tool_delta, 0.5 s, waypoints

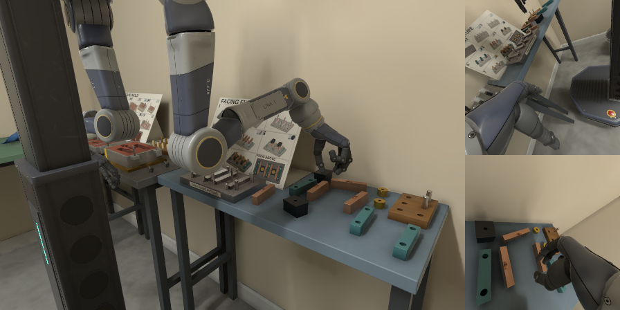R 258 277 729, -1 100 -1, 100 1 0, 22, tips 15 28 124, 24 65 126, 6 65 125, -10 40 66, -21 39 59. L -479 366 887, 0 100 0, -100 0 -1, 96, tips 15 12 123, 21 -106 124, 4 -106 125, -13 -107 122, -28 -104 102. Base. Camera 1203, -1 30 96, 100 4 0

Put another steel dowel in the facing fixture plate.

R428678499500501547501t500500500i500500500m500500500r500500500l500500500 L500500500500500500500
